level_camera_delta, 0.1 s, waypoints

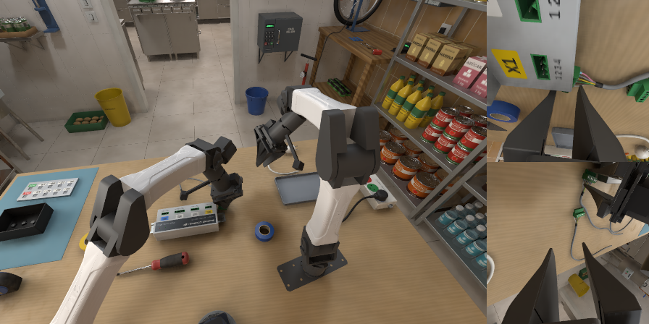R 62 507 502, -60 80 -1, -70 -53 -48, 33. L -64 628 432, 40 92 -1, -1 2 100, 24. Camera 648, 0 70 71, 100 0 0

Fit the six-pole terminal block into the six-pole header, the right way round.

R501501501500500500499 L499499500
